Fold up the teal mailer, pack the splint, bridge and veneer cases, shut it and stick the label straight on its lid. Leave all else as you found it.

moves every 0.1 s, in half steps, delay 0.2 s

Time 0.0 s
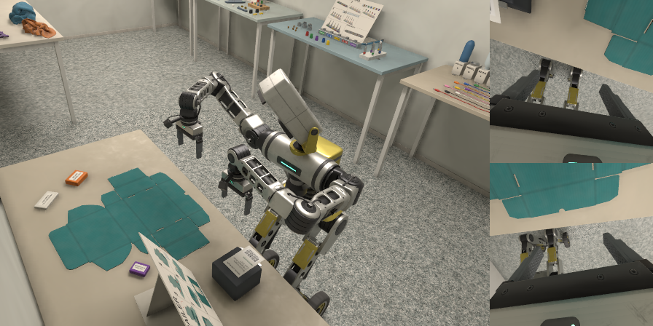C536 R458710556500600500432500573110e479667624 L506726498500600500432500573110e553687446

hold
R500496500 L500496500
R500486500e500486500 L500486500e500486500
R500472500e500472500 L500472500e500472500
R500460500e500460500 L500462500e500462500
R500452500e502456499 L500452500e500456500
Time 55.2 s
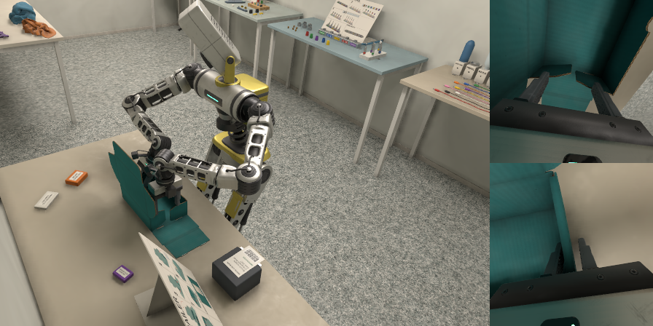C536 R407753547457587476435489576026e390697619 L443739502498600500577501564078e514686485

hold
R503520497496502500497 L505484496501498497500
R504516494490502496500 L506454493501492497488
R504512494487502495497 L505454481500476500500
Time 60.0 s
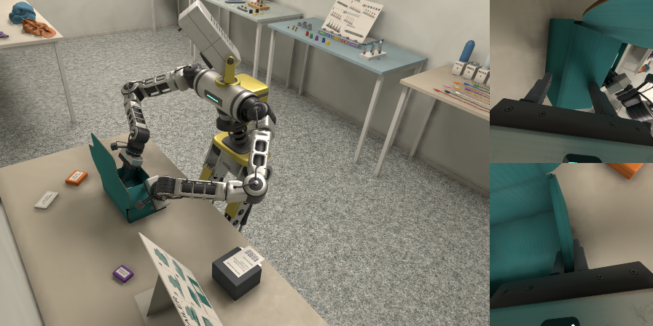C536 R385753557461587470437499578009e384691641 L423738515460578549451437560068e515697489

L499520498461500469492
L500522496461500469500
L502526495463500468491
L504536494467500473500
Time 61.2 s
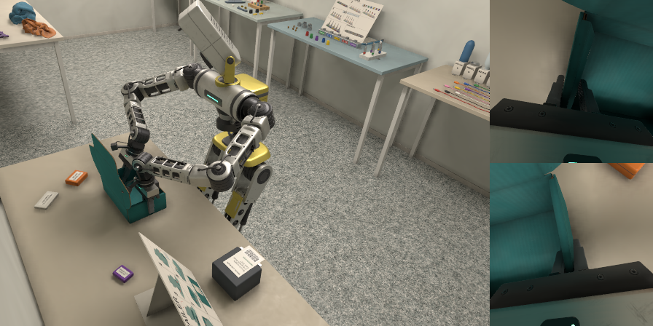C536 R386753557462587470437499578009e384691640 L424752513501600498437503578022e492692494

L504502494492500492491
L501500497493500494493
L499498498493500494494
L501500497493500494494
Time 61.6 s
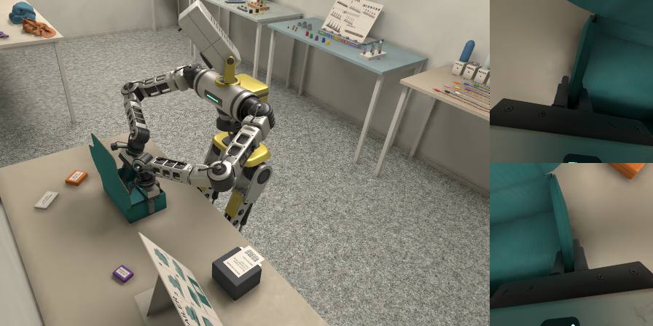C536 R386753557461587470437499578009e384691640 L425752512504600495437506578011e492692494

L501504497493500494495
hold
hold
hold
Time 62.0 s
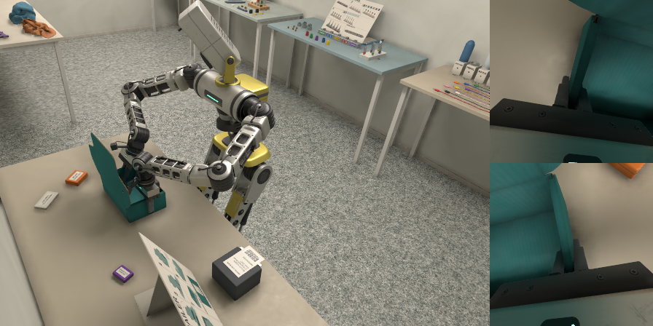C536 R386753557462587469437500578009e384691641 L425751512503600495437506578010e492691494

hold
L501506497485500506507e503496497
L498508496478500520500
L496504495478500531507
L497504497477500533500
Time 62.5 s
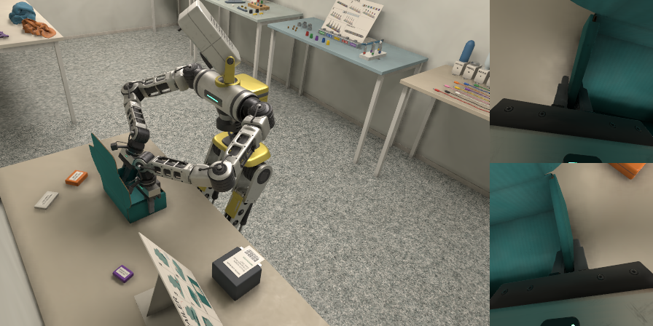C536 R386753557462587469437499577009e384691641 L425752512496599490437505577012e494691493

L497502497479502533500
L497502497482502534500
L498504496484500530507
L498504496486500528500e528508495
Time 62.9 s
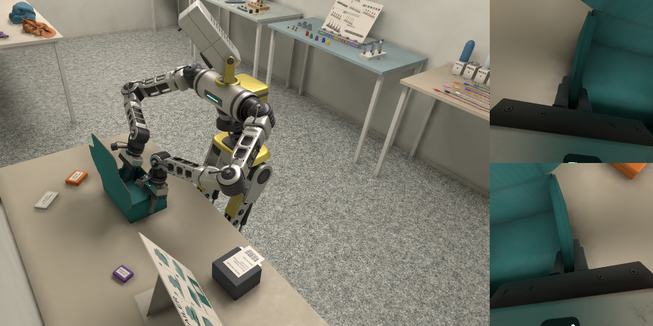C536 R386753557462587470436499577009e384691640 L424752512471593476437501577010e502694490

L499512498488502514500
L502520499492502501500
L503524501496502495500
L503524501496502495500
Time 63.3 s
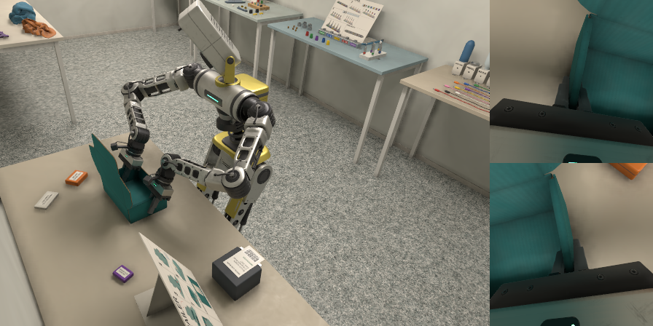C536 R386753556462587469436499577009e384691640 L423752511461586468437500577009e505694490

L503526501493502494500
L503528501492500492516
L504528498492500492500
L504526498490500491500
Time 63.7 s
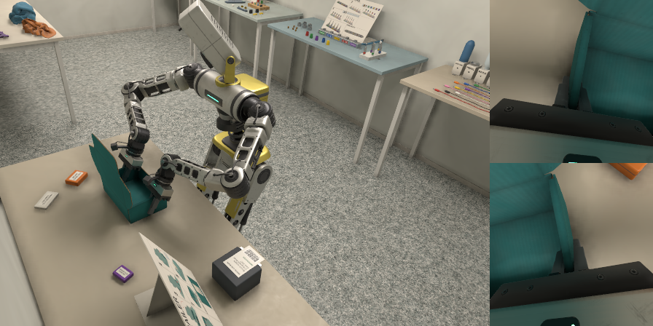C536 R386753556462587470436499577009e384691640 L423753511463586466437504578016e503695491

L503524497488500492500
L502524499489498494500
L500524500490498498500
hold
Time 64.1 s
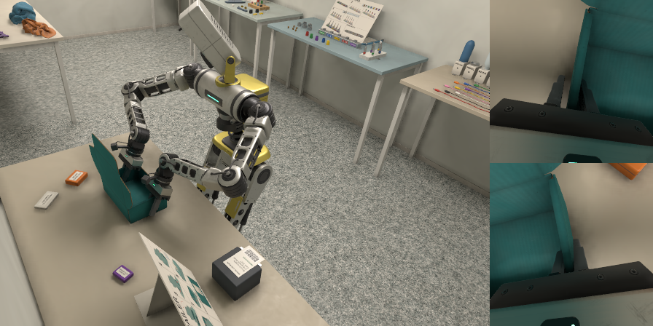C536 R386753556462587470436499577009e384691640 L424753510468587462438511578026e501695491

hold
R499506503499502503500 L497514503502498506487
R498500501 L495506504506498510474
R498494501498502501500 L498498501506498510500
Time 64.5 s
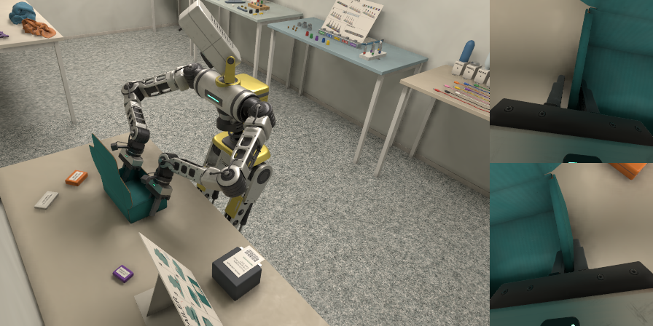C536 R386753557461587469436499577009e385691640 L424753511467587464438509578014e501695491

R498490501 L500490500504498509500
R496490502 L500488500500498506500
hold
R498500501
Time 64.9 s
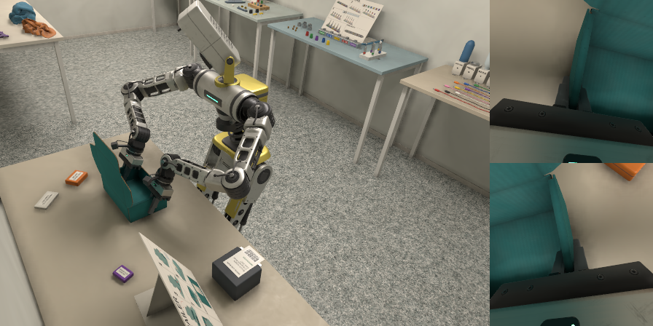C536 R386751557461586468437500577009e384691641 L424752512462587469437500578009e505695490

R498502501501502497500
hold
hold
B501500500
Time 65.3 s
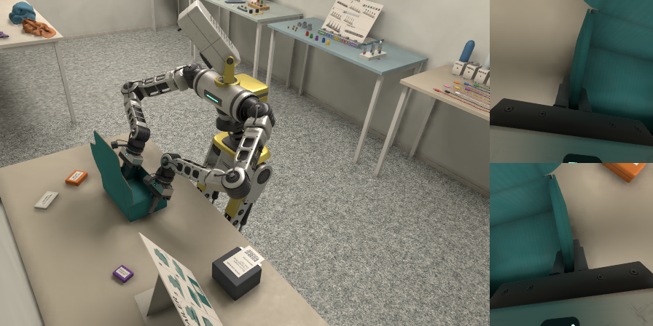C536 R386751557461586468437500577009e384691642 L424752512462587469437500577009e505695490

B510500500
B525500500
B539500500
B546500500
B545500500
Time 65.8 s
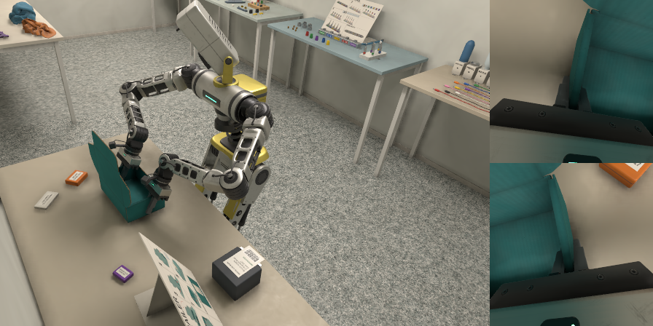C536 R382751554461586467437500577009e381691639 L420751509461587468437500577009e501695487

B535500500
B518500500
hold
hold
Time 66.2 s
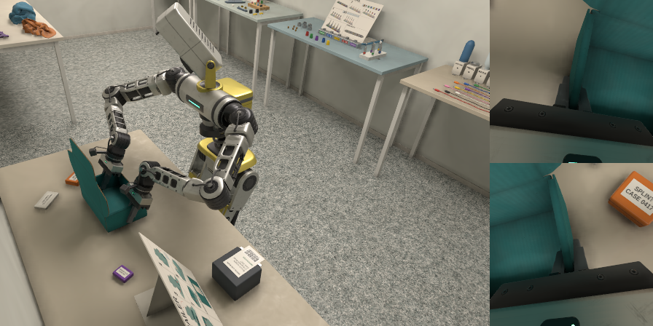C536 R367752541461586468437500577009e366691626 L405752496462587469437500577009e486695474

hold
hold
L501500497
hold
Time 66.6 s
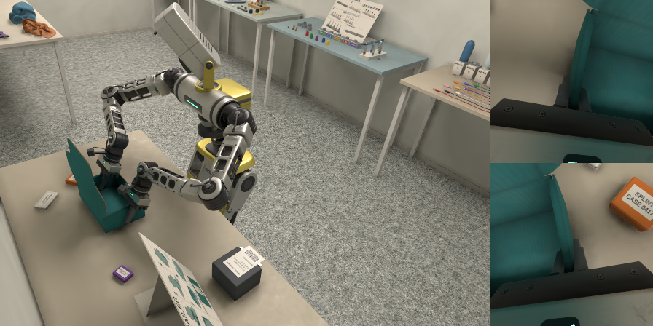C536 R367751541461586468437500577009e366691626 L405752496462587469437500577009e487695475

hold
R500508500500500500500 L500508500500500500500
R500514500500500500517 L500514500500500500519
R500506500503500501500 L500504500497500499500
R503490501506500500509 L503488501498500496508
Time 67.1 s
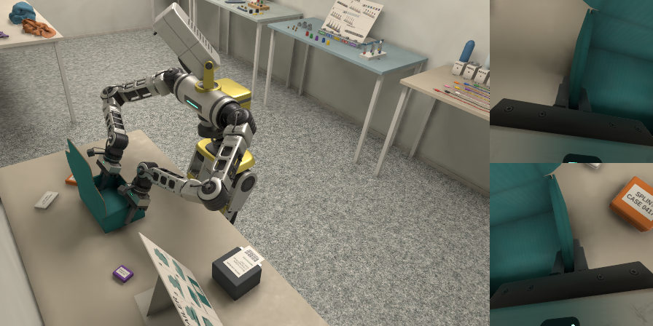C536 R367752541461586468437500577009e366691626 L405752496462587469437500578009e487695475

R509456507511500489500 L509450507508502488500
R515422515516500480507 L517412510519502479507
R516406524520500474500 L526400504522502476500
R510408528520494474517 L533408491521506478513e513444479
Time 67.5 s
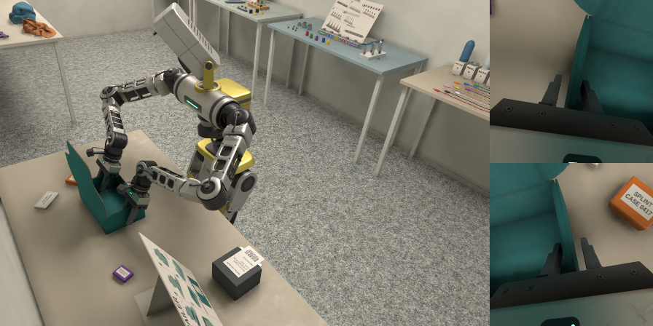C536 R368746542465590473437499578041e365687625 L407746497467590472437501578042e485690473

R480434545516482480500 L544438456514516486500
R447464561511468489518 L553470419505526496512
R428482571508460494500 L555488403501530502500
R423490569505458496511 L547492400500530504504
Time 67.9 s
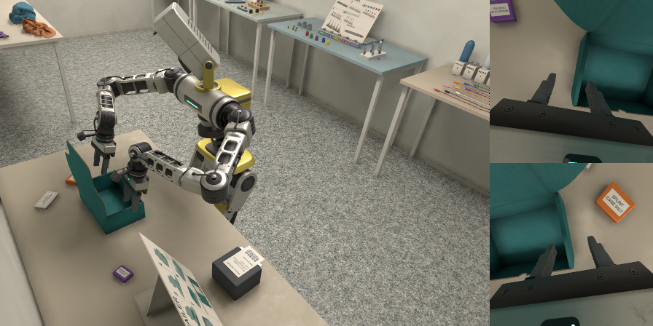C536 R367730551481597483430499571073e363678634 L415730491478596485444500583067e495682468

R422504552505456496500e508484551 L519496401499530503500
R425522527506456498500 L489504401499530503500
R426542490506456498500 L460510400499530503500
R436554466506460498500 L445514399497532503500
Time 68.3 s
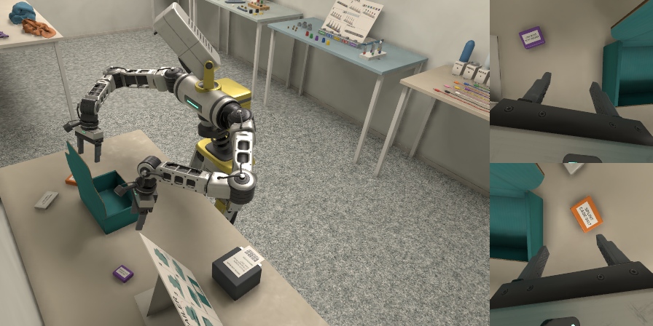C536 R353729563489598482413500549087e365676645 L422728472473596489461499592071e508679467

R462538470504474498500 L441518399498532505500e434502504
R486514488 L447524403498530505500
L459524413497526503500
L470526424497522503500
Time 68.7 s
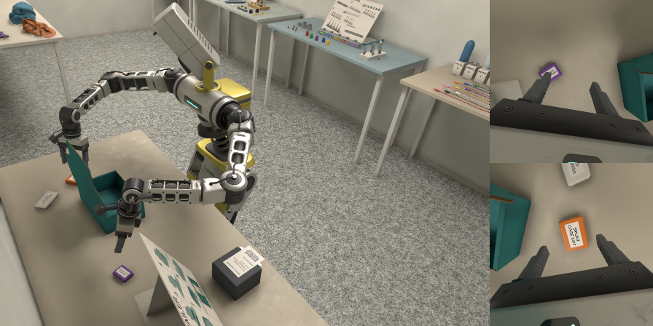C536 R339738559497599483403501524087e364679637 L410732447468595497486499599071e496680468

L477526434497520503500
L486516460
hold
hold
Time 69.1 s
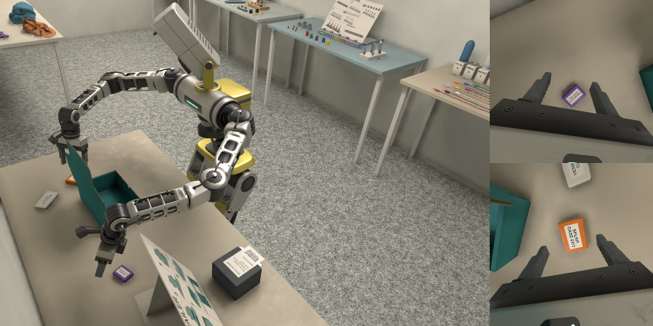C536 R339738559496599483403500524087e364679637 L405737433466594501501499600071e484682471

hold
L500502500
hold
R501500502 L501500502
